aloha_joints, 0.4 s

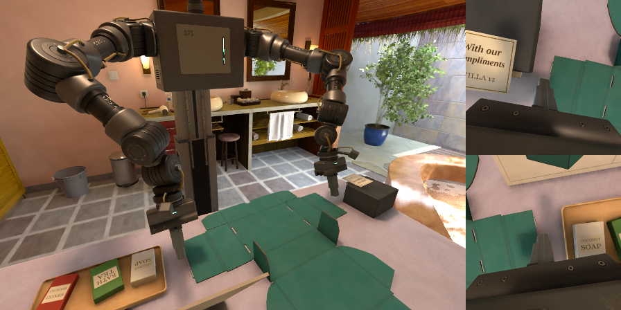R joints 75 32 -120 84 -37 -26 -42, 587 -274 37, 38 0 -93, 0 -100 0, 0. L joints 75 33 -119 83 -36 -25 -44, 592 282 38, 38 0 -93, -1 -100 0, 0. Torso joints 868. Base. Camera 983 -332 455, -82 43 -39, 47 88 -1
[1.304, 0.569, -2.074, 1.450, -0.634, -0.438, -0.772, 0.00, 1.307, 0.557, -2.086, 1.470, -0.638, -0.457, -0.731, 0.00, 0.868, 0.000, 0.000, 0.000]

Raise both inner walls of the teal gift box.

[1.276, 0.554, -2.078, 1.410, -0.608, -0.429, -0.791, 0.00, 1.282, 0.541, -2.090, 1.431, -0.614, -0.449, -0.748, 0.00, 0.868, 0.000, 0.000, 0.000]
